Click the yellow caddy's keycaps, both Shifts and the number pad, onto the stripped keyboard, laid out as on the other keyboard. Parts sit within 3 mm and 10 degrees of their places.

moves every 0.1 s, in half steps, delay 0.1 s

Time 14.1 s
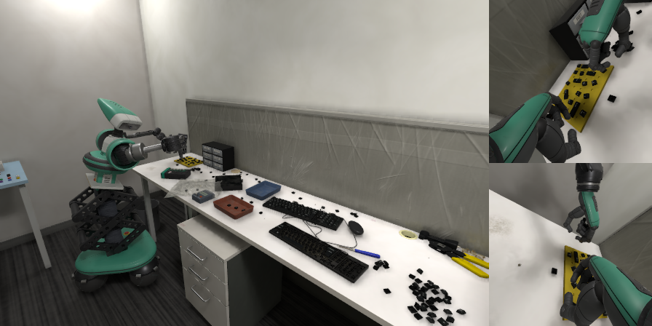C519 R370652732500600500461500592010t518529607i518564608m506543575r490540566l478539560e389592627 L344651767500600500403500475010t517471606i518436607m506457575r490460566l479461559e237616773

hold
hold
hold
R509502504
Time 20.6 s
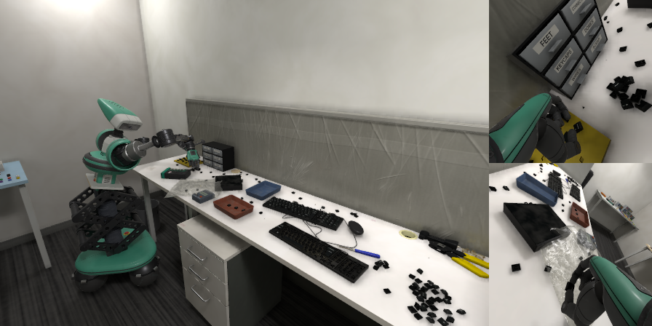C519 R415650664500600500542500409004t518533606i518559608m506545564r490541558l478541552e387580608 L393663746500600500403500475010t517471606i518436607m506457575r490460566l479461559e288626762

hold
L499508498
Rt500502500i501496498r500501500 L498514496502500499500
L498520496
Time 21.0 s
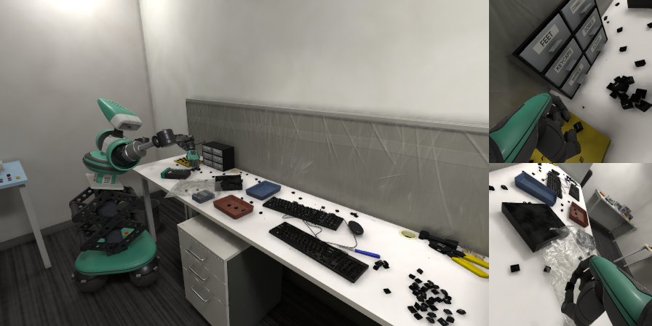C519 R415650664500600500541500409004t518533606i518559608m506545564r490541558l478541552e387580608 L393663746500600500403500475010t517471606i518436607m506457575r490460566l479461559e288627762

L499520498502502499500
Rt500504499i501495498 L499520498
L499516498
L500508500
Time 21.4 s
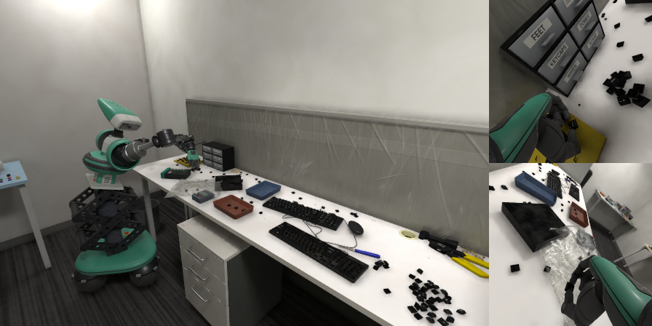C519 R415650664500600500542500409004t518533607i519559607m506545564r490542558l478541552e387580608 L393668746500600501403501476010t517471606i518436607m506457575r490460566l479461559e287629762

hold
hold
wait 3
L499498498
hold
